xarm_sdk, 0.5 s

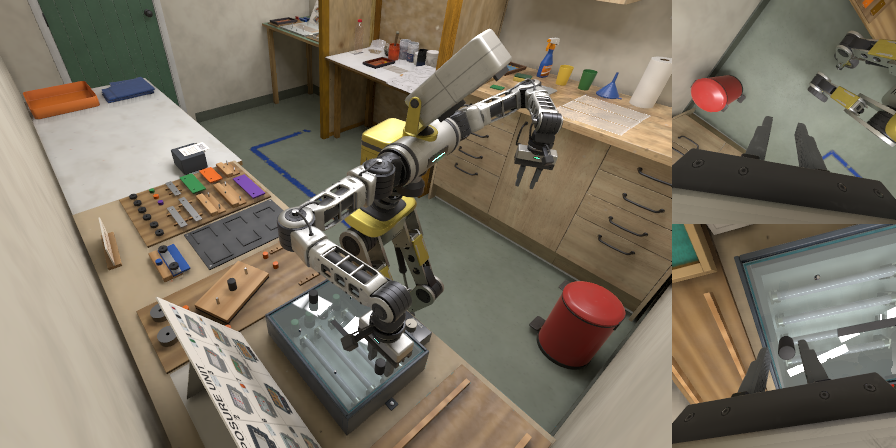R 329 -556 121, 0 0 -100, -99 15 0, 40. L 323 232 203, 0 0 -100, -93 -37 0, 32. Base. Camera 551 -968 888, -51 58 -64, 75 66 1
right.set_servo_cartesian([329.2, -556.3, 121.2, 179.8, 0.1, -98.8])
right.set_gripper_position(306)
left.set_servo_cartesian([323.1, 231.8, 202.5, 180.0, -0.3, -68.4])
left.set_gripper_position(251)
base.move(0.0, 0.0, 0.0)

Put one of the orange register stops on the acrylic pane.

right.set_servo_cartesian([326.9, -552.4, 158.2, 179.8, 0.2, -85.4])
left.set_servo_cartesian([323.1, 231.8, 202.7, 180.0, -0.3, -68.4])
